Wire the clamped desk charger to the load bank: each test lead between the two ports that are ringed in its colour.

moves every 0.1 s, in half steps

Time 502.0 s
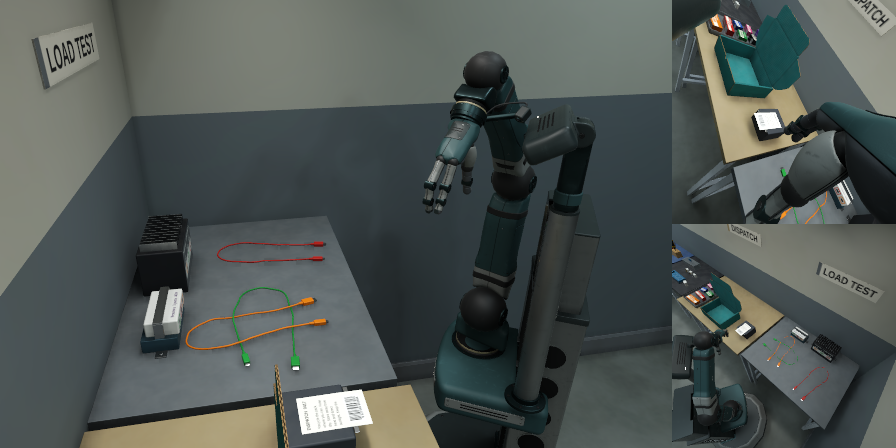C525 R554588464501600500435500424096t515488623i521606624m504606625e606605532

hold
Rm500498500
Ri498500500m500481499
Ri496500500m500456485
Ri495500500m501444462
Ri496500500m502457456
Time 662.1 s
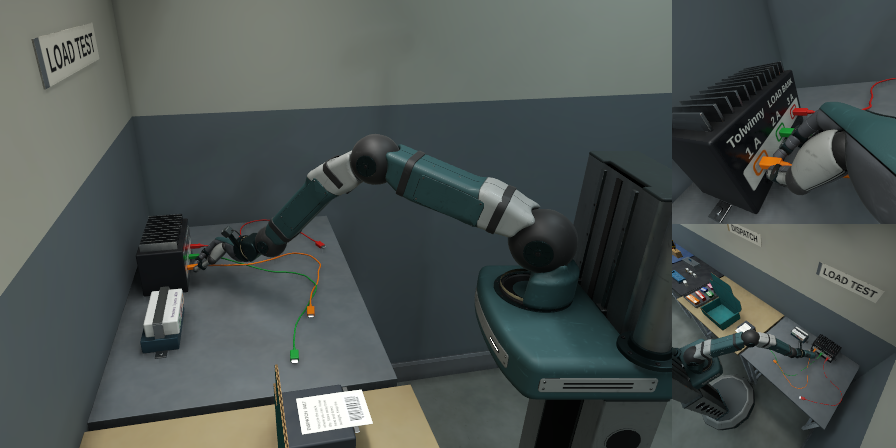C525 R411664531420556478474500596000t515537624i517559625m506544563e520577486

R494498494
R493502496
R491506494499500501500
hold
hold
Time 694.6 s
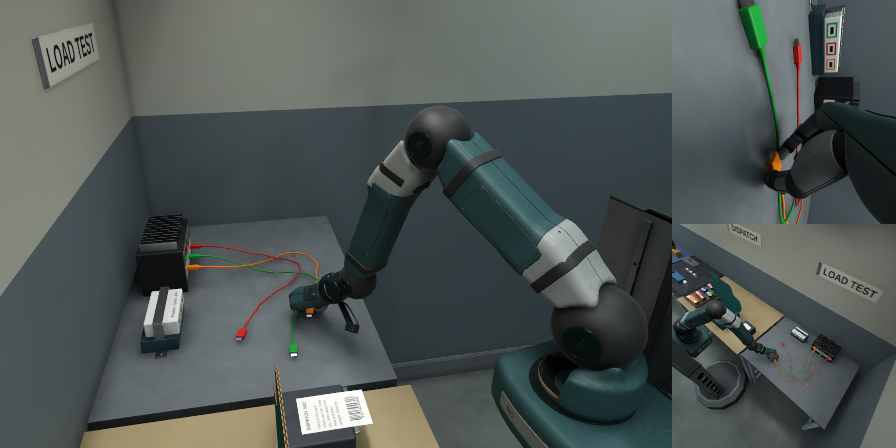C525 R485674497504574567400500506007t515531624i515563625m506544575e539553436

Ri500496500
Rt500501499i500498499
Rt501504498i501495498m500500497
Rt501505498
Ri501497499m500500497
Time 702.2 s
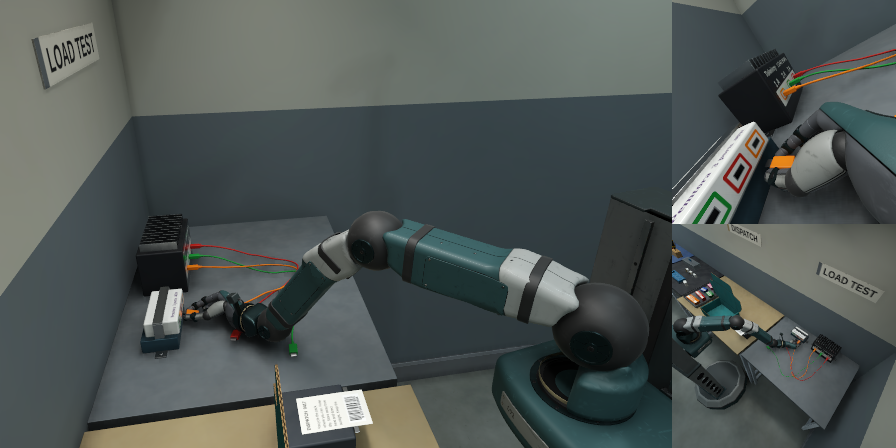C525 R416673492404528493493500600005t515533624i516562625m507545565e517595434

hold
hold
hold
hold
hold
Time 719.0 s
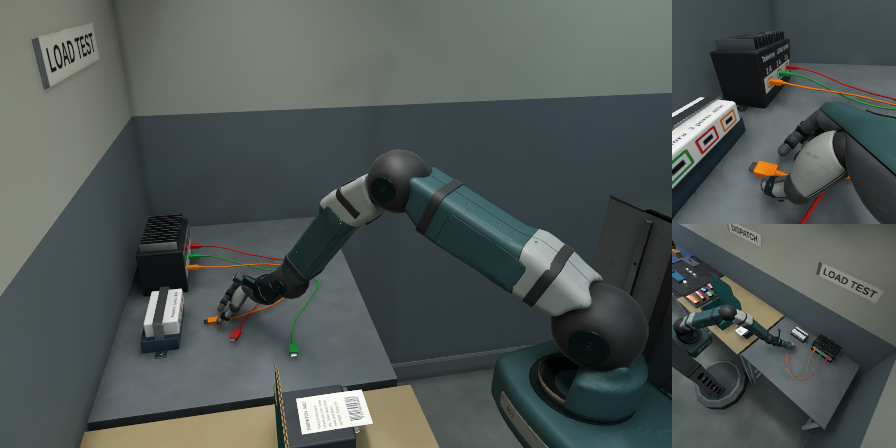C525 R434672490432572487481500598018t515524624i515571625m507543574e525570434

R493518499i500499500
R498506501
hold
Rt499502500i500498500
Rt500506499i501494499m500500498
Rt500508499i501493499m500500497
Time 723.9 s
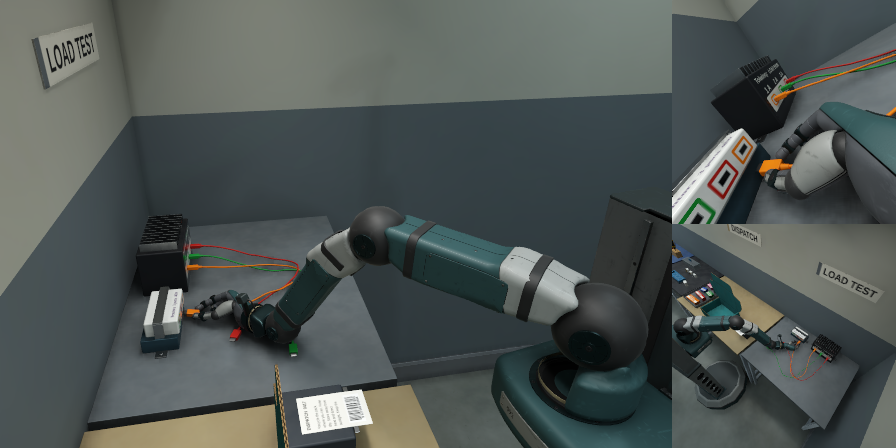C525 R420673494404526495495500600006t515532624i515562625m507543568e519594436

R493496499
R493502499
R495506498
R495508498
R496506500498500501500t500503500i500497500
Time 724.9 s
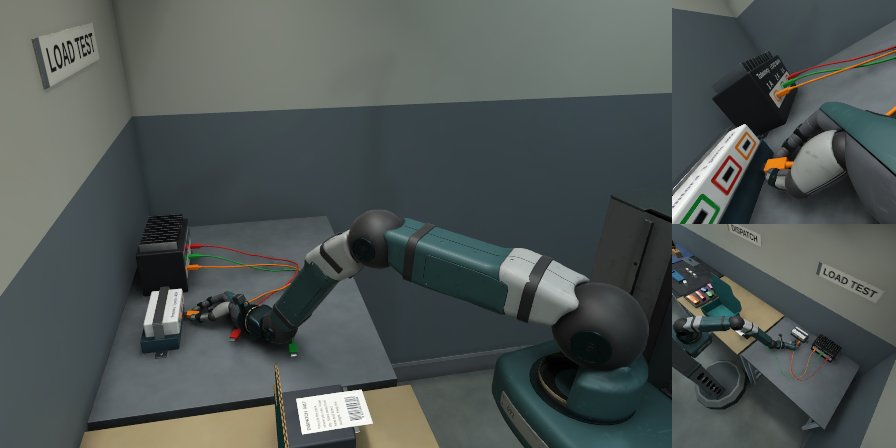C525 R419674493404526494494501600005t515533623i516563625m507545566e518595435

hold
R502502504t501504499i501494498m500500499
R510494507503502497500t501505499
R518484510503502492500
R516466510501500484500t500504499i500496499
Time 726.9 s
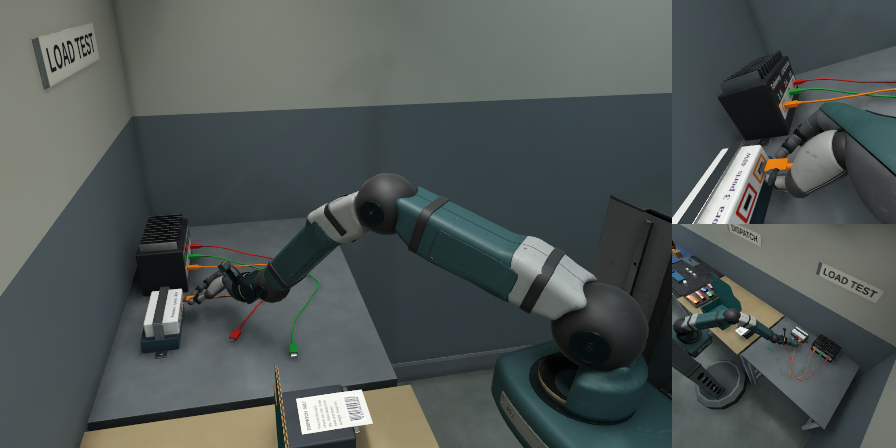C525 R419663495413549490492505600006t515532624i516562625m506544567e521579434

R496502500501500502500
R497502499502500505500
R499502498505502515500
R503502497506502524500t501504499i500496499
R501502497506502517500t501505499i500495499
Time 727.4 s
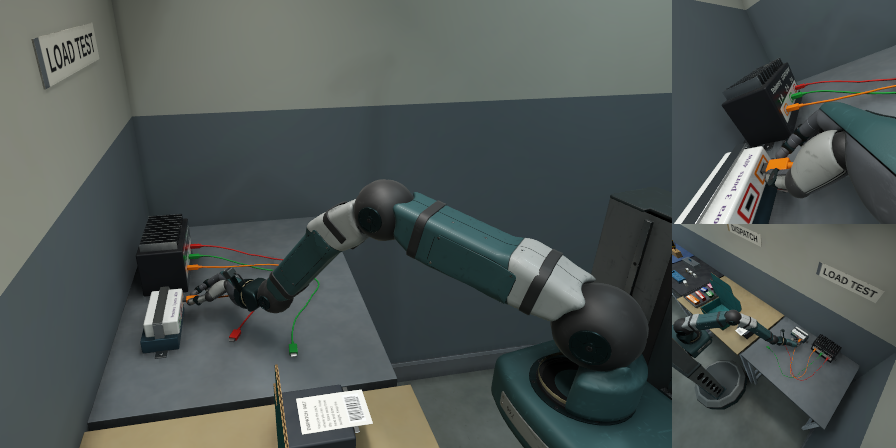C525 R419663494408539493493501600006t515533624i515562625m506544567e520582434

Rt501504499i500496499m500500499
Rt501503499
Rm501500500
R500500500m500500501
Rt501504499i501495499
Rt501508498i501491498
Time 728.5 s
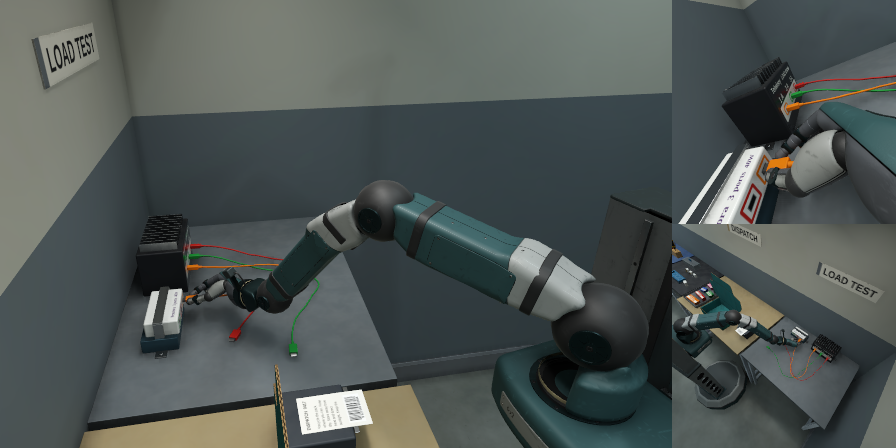C525 R418663494408539492493504600004t515534624i516561625m506545564e520582434

R491500500494500496500t502519493i503480492
R491500500497500497500t503522491i504478491
R493500499t504524490i504476490
Rt504525490i504475489
hold
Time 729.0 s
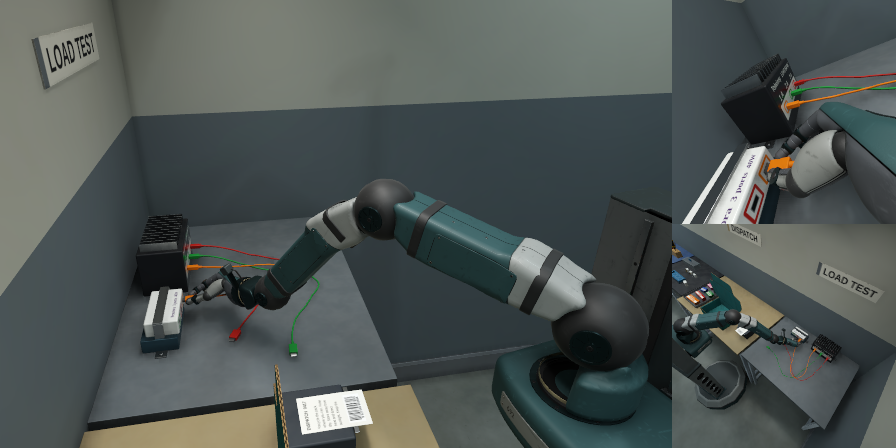C525 R417663494409541491493506600004t513535624i516561625m506545563e520581434

hold
hold
R493504499t505527488i503472487
R493506499t505529487i503471486
R493506499i504470486
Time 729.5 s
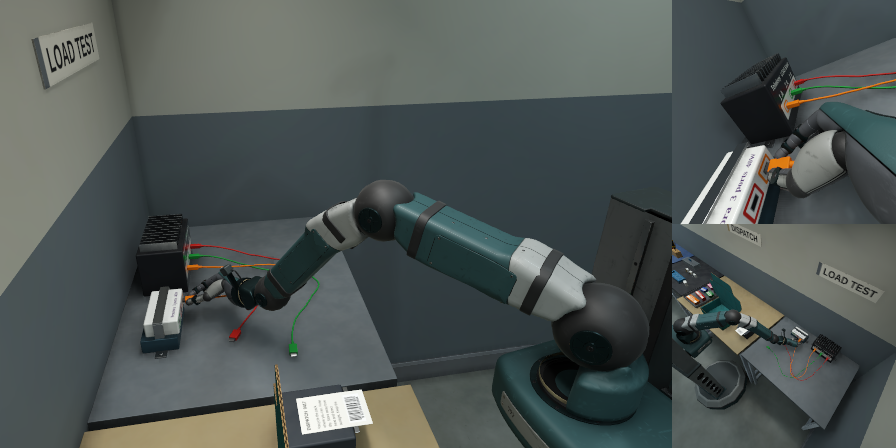C525 R417663494409541491493506600003t513535623i516561625m506545563e520582434

hold
R492500497
R492496497
R493496499
R493500499
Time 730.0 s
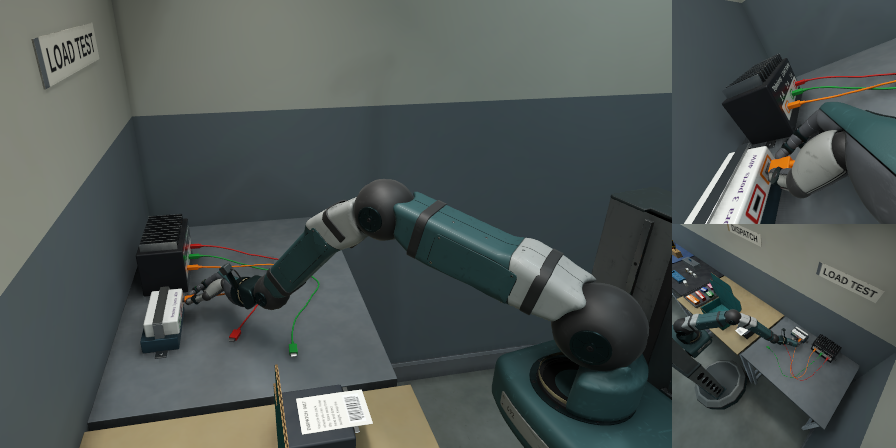C525 R417663494409541491493506600003t512535623i515561625m506545563e520581434

R493506499
R493510499
R493510499
hold
R493500499
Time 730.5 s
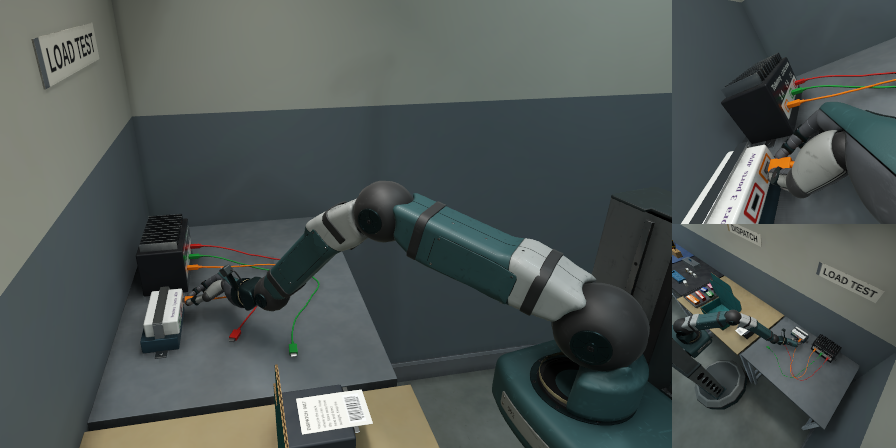C525 R417663494409540491493506600003t513535623i515561625m506545563e520582434

R493496499499500498500
R493496499
hold
R493506499
R493510499
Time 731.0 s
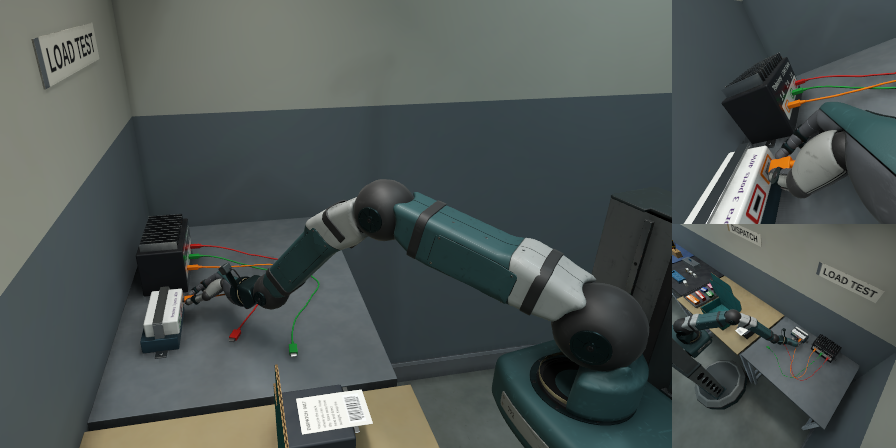C525 R417663494409541491493506600003t512535623i515561625m506545563e520581434

hold
hold
R493500499500500500500
R493496499
hold
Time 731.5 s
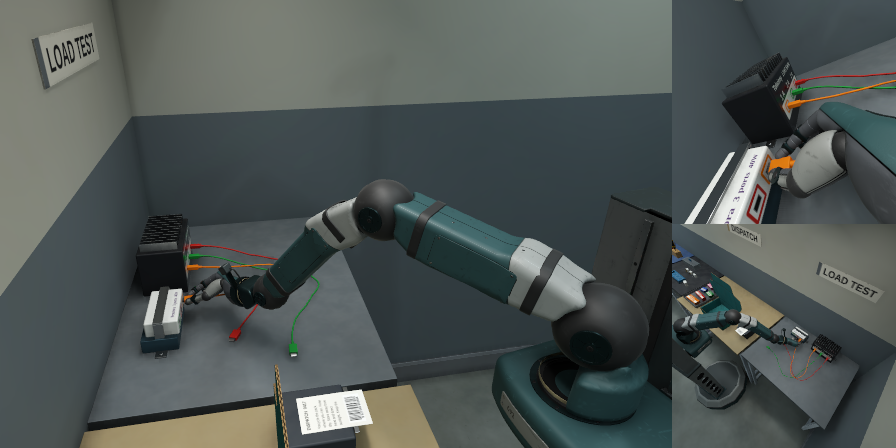C525 R417663494409541491493506600003t512535623i515561625m506545563e520581434

hold
R493504499
R493506499
hold
hold
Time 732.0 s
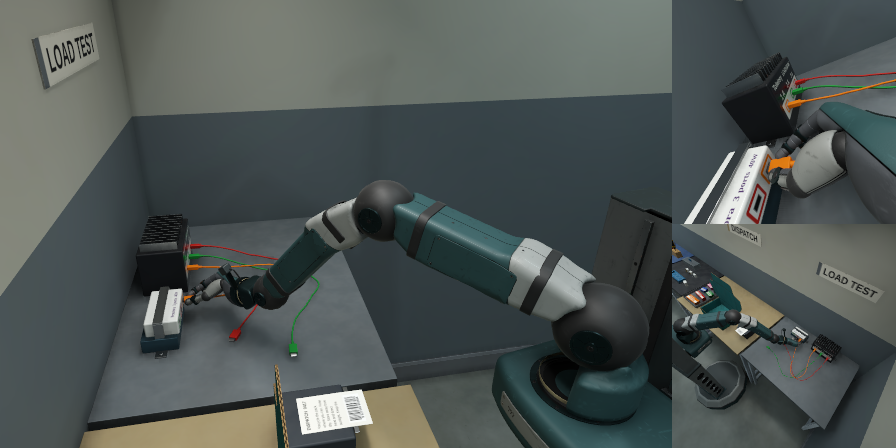C525 R417663494409541491493506600003t512535623i515561625m506545563e520582434

hold
R495506498
R495508498
R492508497
hold
R492502497
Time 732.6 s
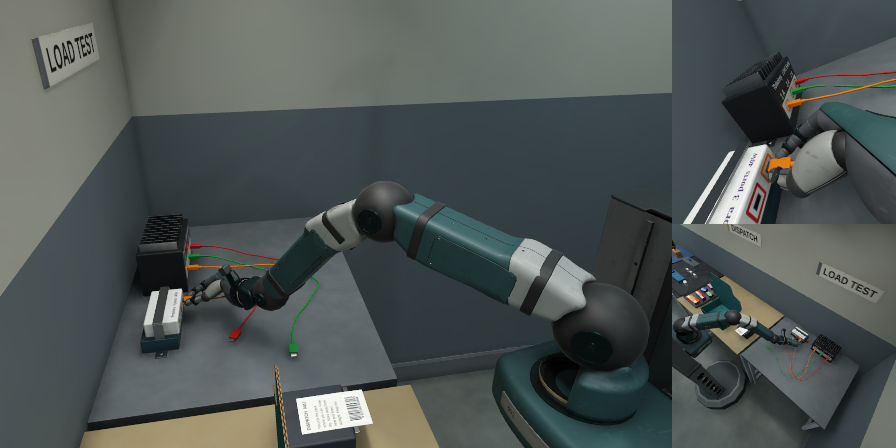C525 R417663494409541491493506600003t513535623i515561625m506545563e520582434

R492498497500500500500
R492498497
hold
R493506499
R492510497
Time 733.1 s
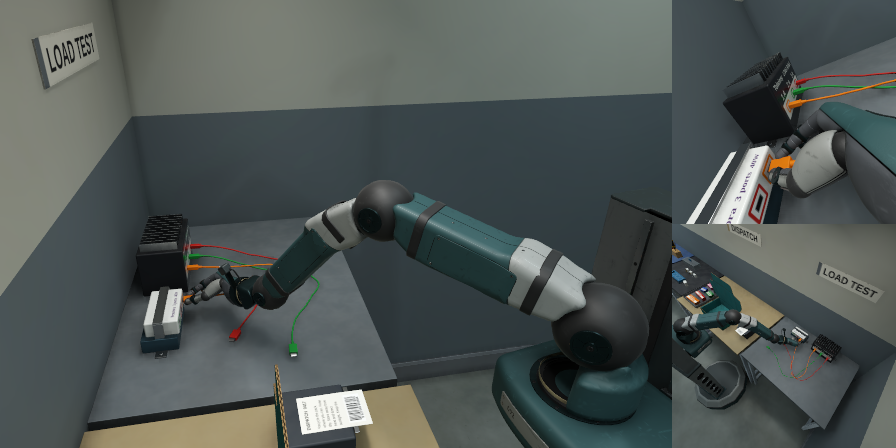C525 R416663494409540491493506600003t512535623i515561625m506545563e520582434

R492510497
hold
R492502497
R492496497
hold
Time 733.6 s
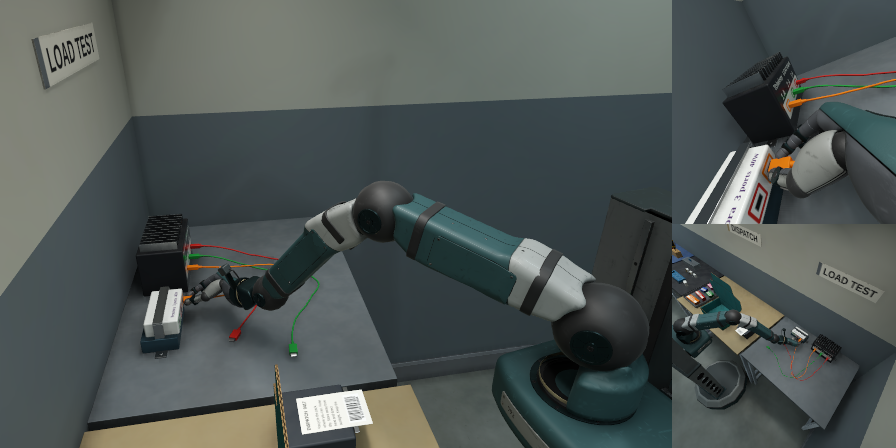C525 R416663494409540491493506600003t512535623i515561625m506545563e520582434

hold
R493506499
R493510499
R492510497
hold
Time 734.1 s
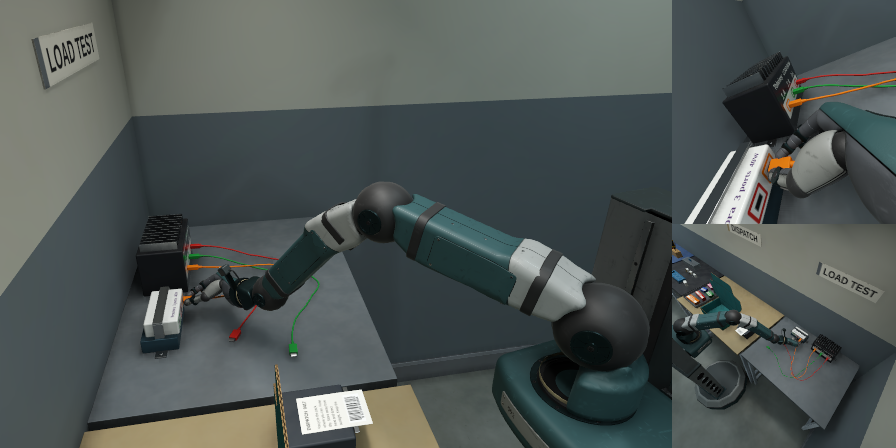C525 R416663494409540491493506600003t513536623i515562625m506545563e520582434

R492502497
R492498497
R492498497
hold
R493506499500500500500
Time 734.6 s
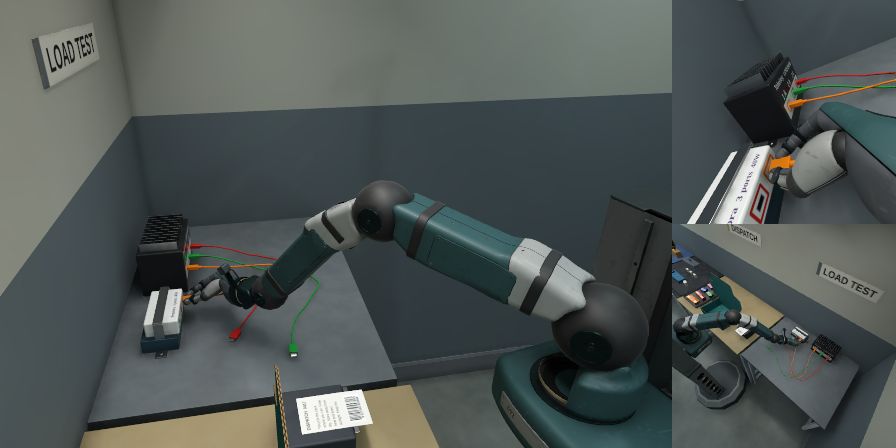C525 R416663494409541491493507600003t512536623i515562625m506545563e520582434

R493510499
hold
hold
R492502497
R492498497
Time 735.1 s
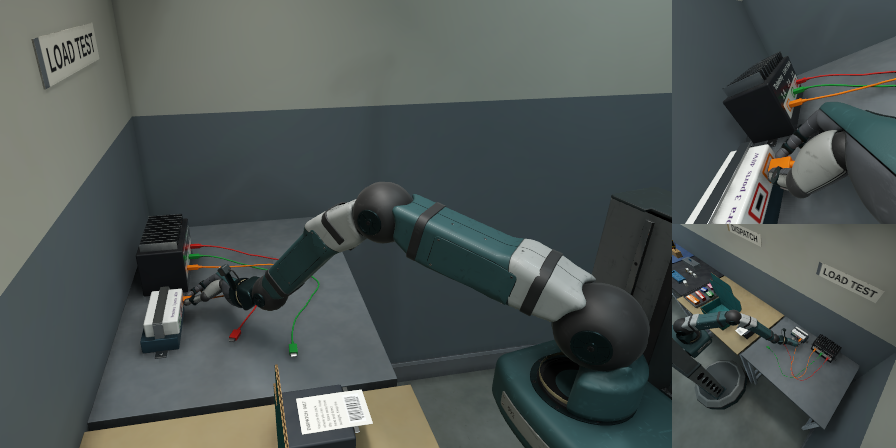C525 R416663494409540491493507600003t513536623i515562625m506545563e520582434

hold
Rt507528487i506469485
R493502499
R493504499
hold
R492504497
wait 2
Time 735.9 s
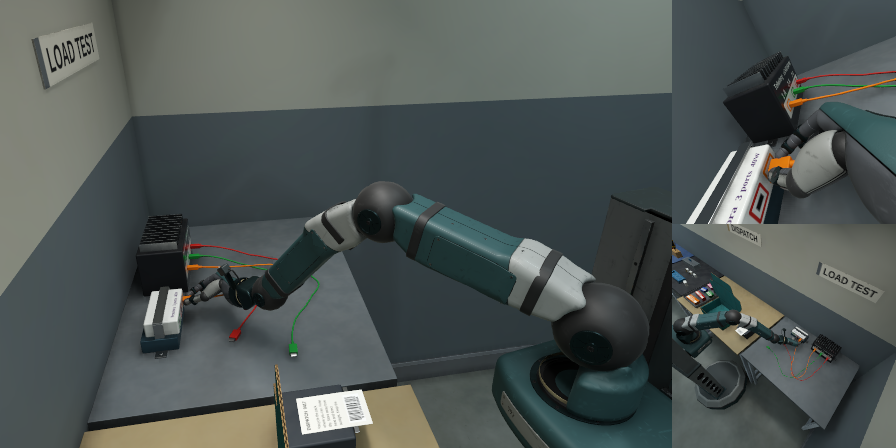C525 R416663494409540491493507600003t513536623i516561625m506545563e520582434

R492506497t507530486i506468484
R492508497
Ri506467484
R490506498
R490502498
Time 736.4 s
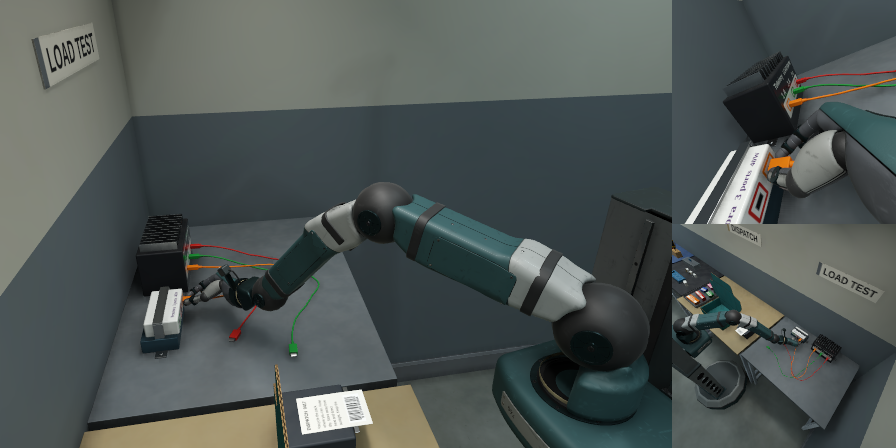C525 R416663494409540491493506600003t514535623i516561625m506545563e520583434

R490498498
hold
hold
R490504498
R490508498
hold
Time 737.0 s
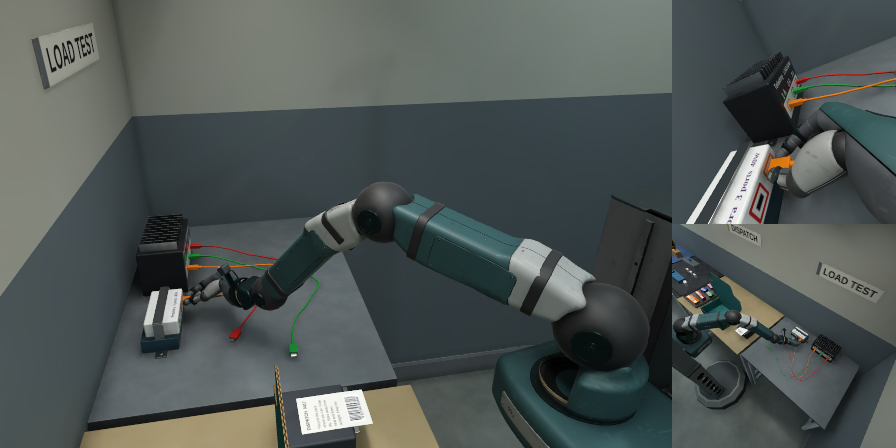C525 R416663494409540491493507600003t514535623i516561625m506545563e520583434

hold
R490502498
R490498498
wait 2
R490502498
R490504498
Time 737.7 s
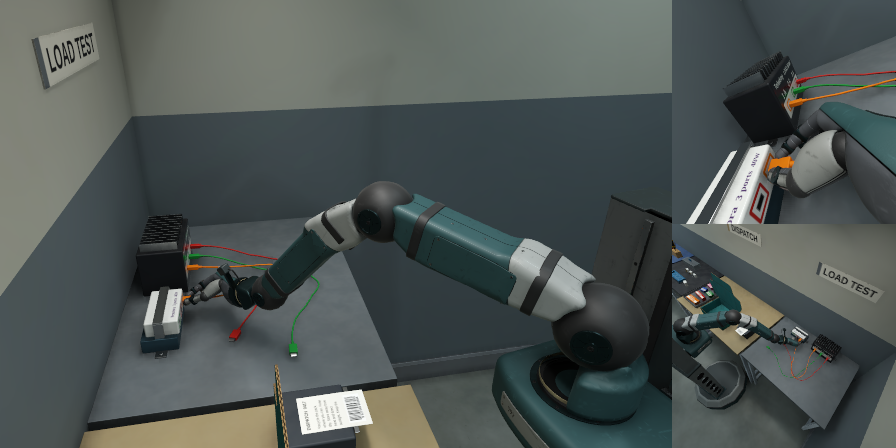C525 R416663494409540491493507600003t513535623i516561625m506545563e520582434

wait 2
R495504498t503516495i503483494
R502504499t499500500i500499500
R502502499t500498500i500502500
R504500498t500496500i500504500
R511492500t501491500i500507500m500500502
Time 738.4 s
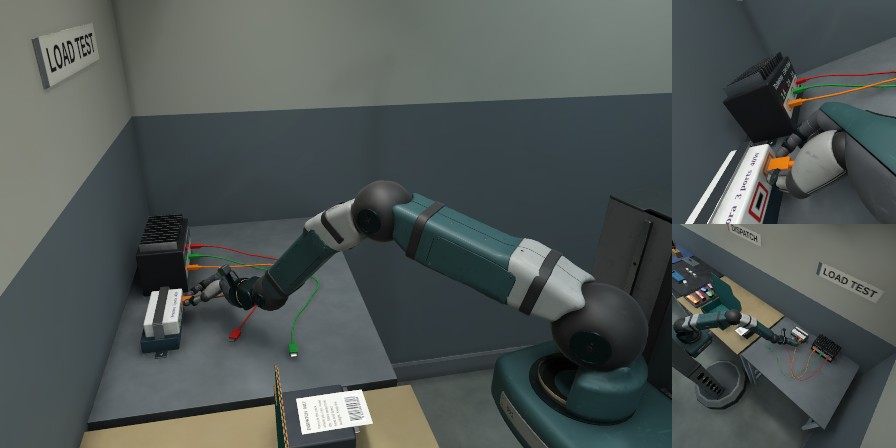C525 R416663493409540491493506600007t513533624i516565626m506545563e520582434

R521480502502502499500t501491500i499507499m500500504
R528462503i499505500m500500506
R532448503500502500500t501497501i500501500m500500506
R529446502500502500500m500500506
R527454501499502498500i500498500m500500503
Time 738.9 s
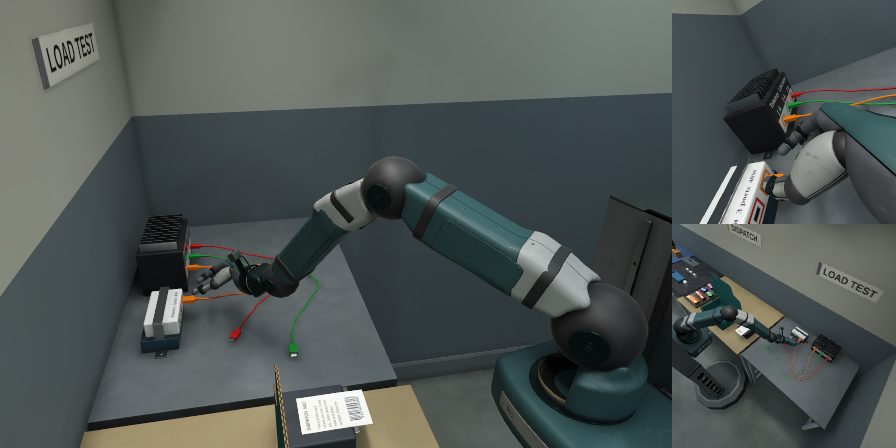C525 R423653494409541493495506600019t515524624i515571625m506545570e524570433

R516474501m500500502
R505490502500500500500m500500502
R500500500
hold
R501500497501498497500t500495500i500505500m500499501
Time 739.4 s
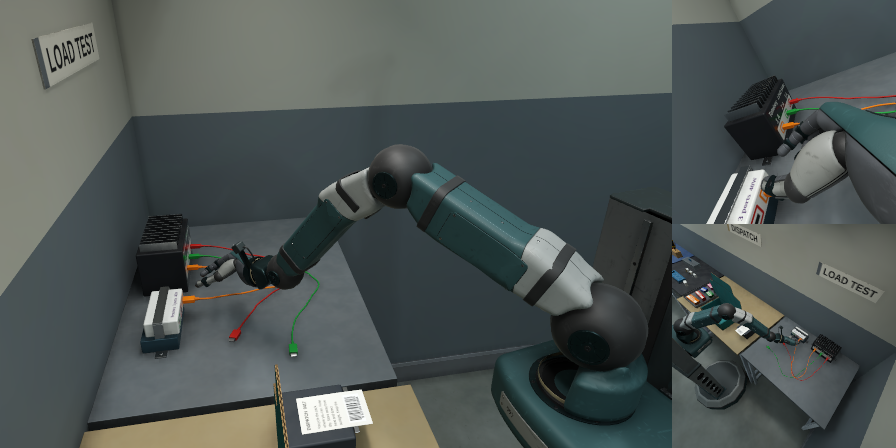C525 R425650494409541494496506600018t515524625i515570625m506544573e526567433

R505498496508494490500
R509498491517490479500i500505500m500499501
R517498484526482466500
R521496477532476455500
R523498474538468448500
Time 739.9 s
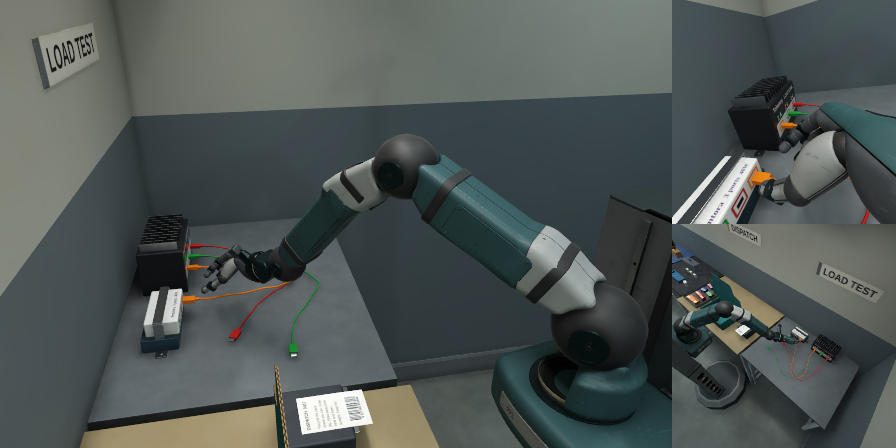C525 R429651491422562492483491598025t515519625i515575625m506543574e528561431

R524498471541462444500
R527500468542458442500
R527500468540454442500
R527502468538450443500
R524504467536448444500
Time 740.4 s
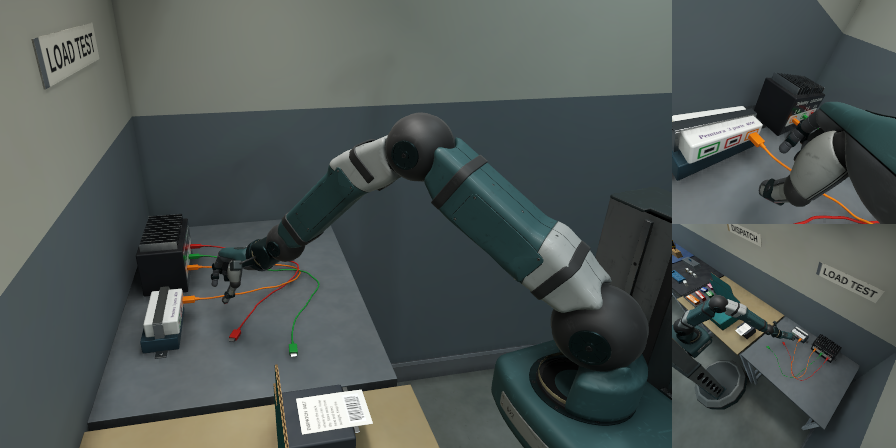C525 R438652484464593499440478577025t515519625i515575625m506543574e531553427

R524506467534446449500
R525508469531448453500
R524512471527450457500
R520514476521456464500
R513514481516466473500
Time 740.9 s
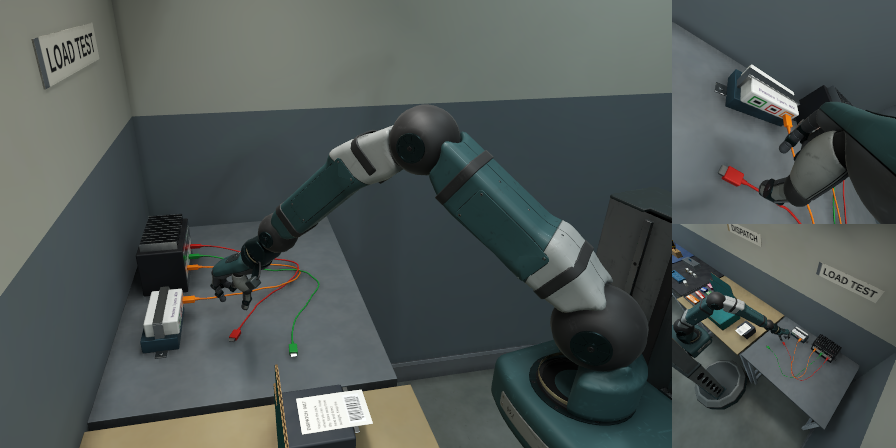C525 R446655477500598517407494537025t515519625i515575625m506543574e532550423

R509510487511476482500
R506506493507488490500
R503502497501496497500
hold
hold
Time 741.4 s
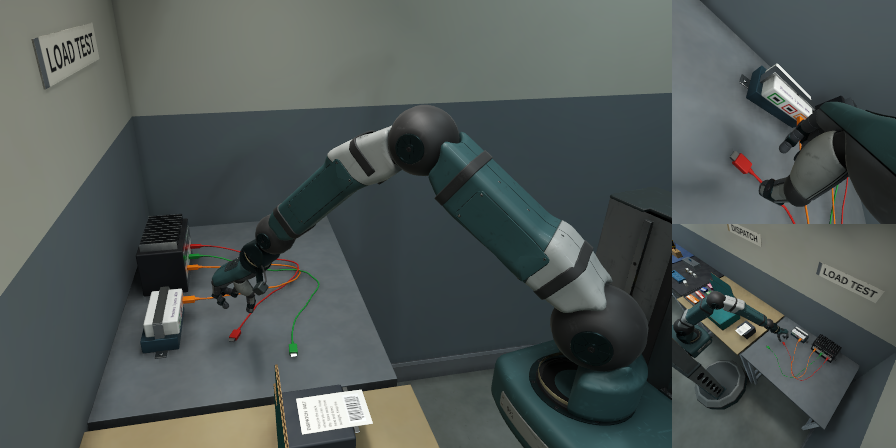C525 R447656476506597523403500526025t515519625i515575625m506543574e532550423

R495518502496504502500t501503500i500496500
R491540504495508502500t501510498i501493499m500500499
R487554506492510501500t501503500i500496500m499500500
R489552505492510501500t501510498i501492498m500500499
R493544503495508502500t499497501i499501501m500500501
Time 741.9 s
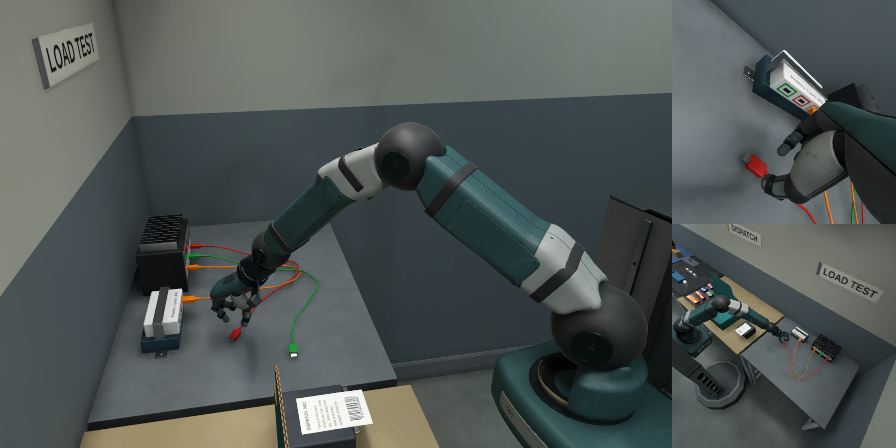C525 R445667476506598517405501533014t516527624i516568624m506543574e528557425

R497536503
R499532503t499495501i499504501
R501528502i500501500
R501518502
hold
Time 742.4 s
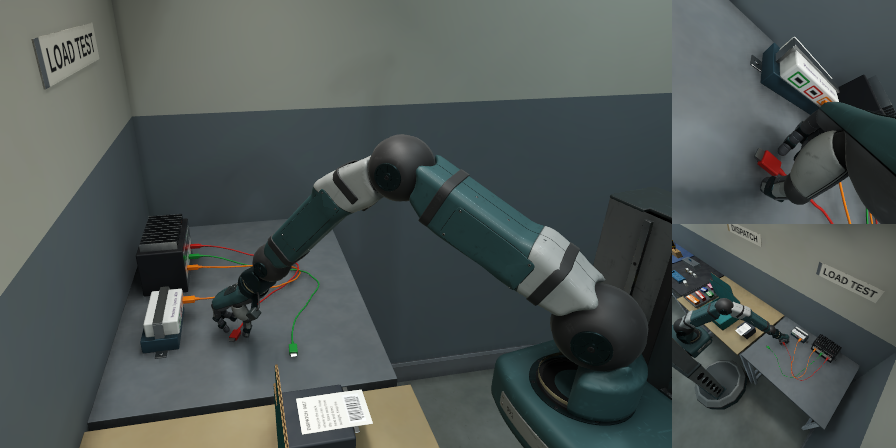C525 R445673477506598516406500534020t515522625i515571626m506543575e525561427

hold
Rt500506500i500495500
hold
Rt500506500i500494500
Rt500506500i500494500
Rt500505500i500494500
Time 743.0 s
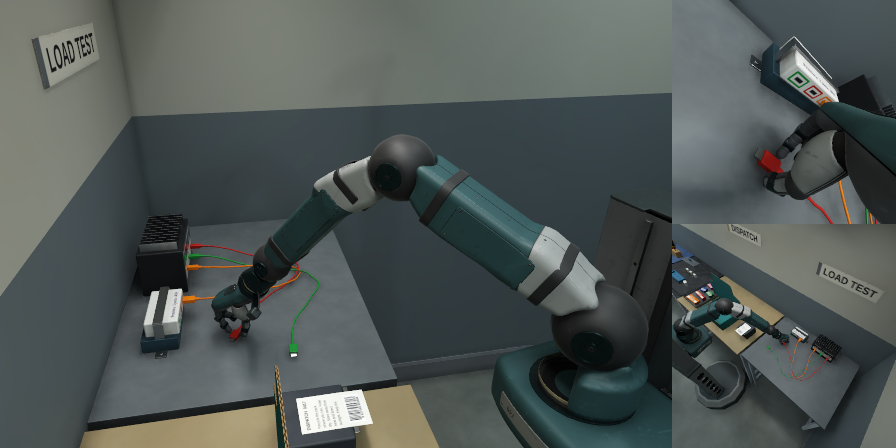C525 R445673477506598517406500534010t515529625i515565626m506543575e525561427

Rt500505500i500493500
Rt501506500i501493500
Rt501504500
Rt501505498i501494498m500500499
Rt500507498i501492497m500500497
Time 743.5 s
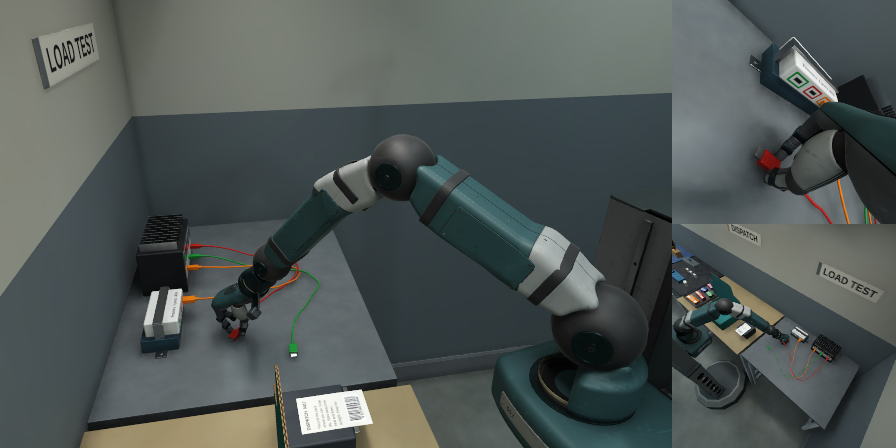C525 R445673477505598517406499534005t515532625i515561626m506543574e525561427

hold
Rt500509498i501490498m500500497
Rm500500497
hold
Rm500500497
hold
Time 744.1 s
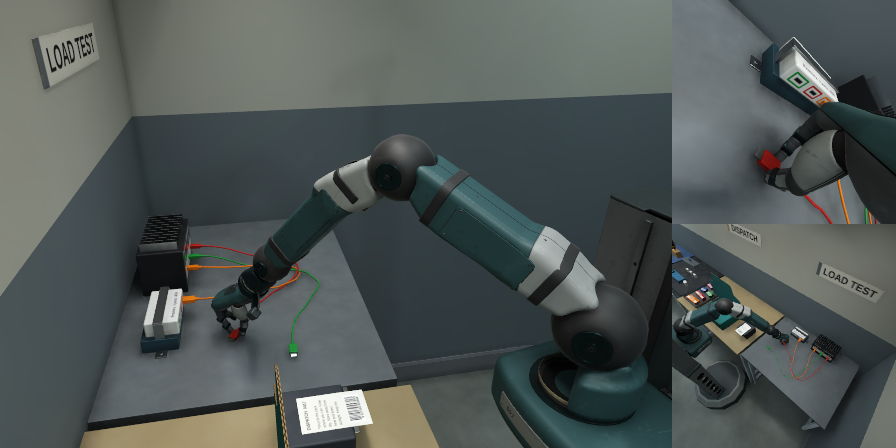C525 R445673477505598517406500534005t515532625i515561627m506544569e525561427

R500504500497502499500m500500497
R501504502488518503500
R502504504476534511500
R505504506469550519500m500501498
R508506507465560525500
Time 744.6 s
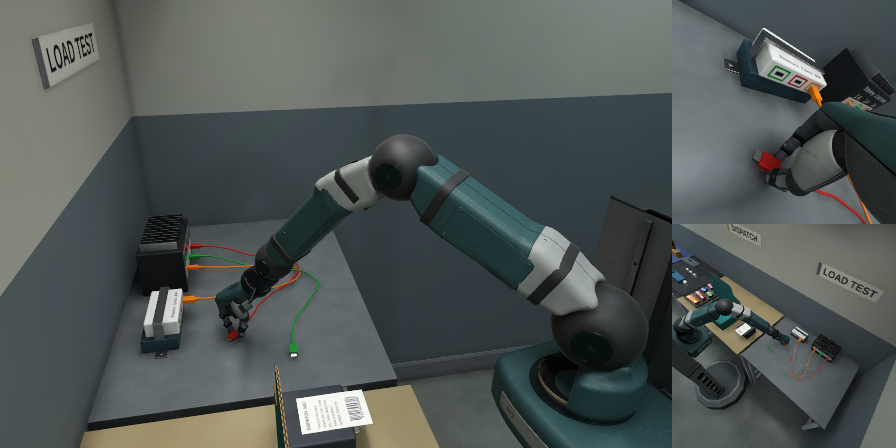C525 R445673477498600499418499557005t514532625i515560627m507544566e526562428

R510506507461566531500
R511506504462568537500
R512508503465566544500
R512510501470560549500t504509498
R511512500475550551500
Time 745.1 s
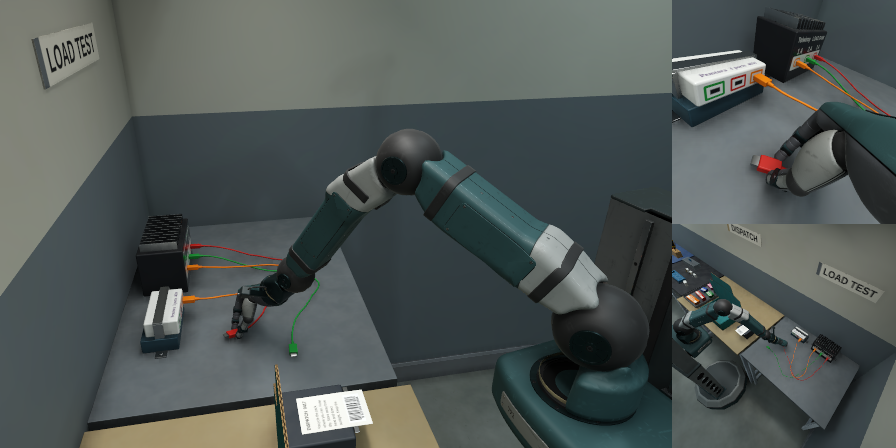C525 R446673478456588482462500592005t514533625i515561627m507545565e528560430

R510514498482542552500
R510512498486534550500
R508512499488526547500
R506512499492520541500
R505510498493514534500
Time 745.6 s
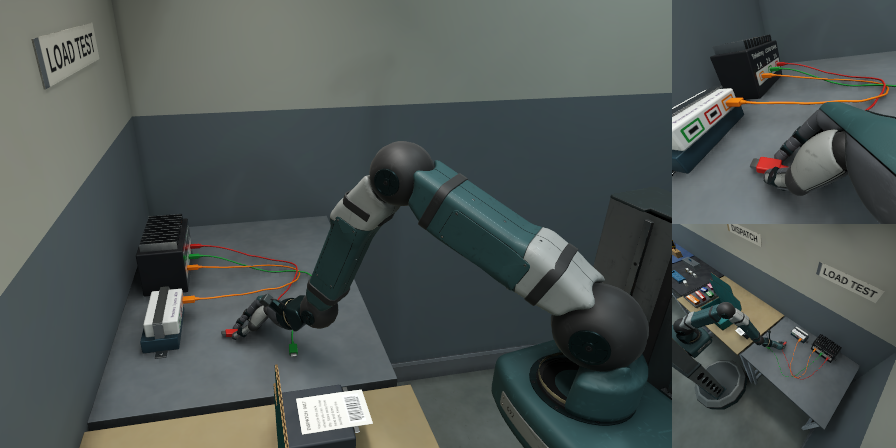C525 R446674478421561489486499599005t516532625i515561627m507545565e526565432

R504508498496508520500
hold
hold
R492490501499500503500
R483478501499502507500t500509498i502490497
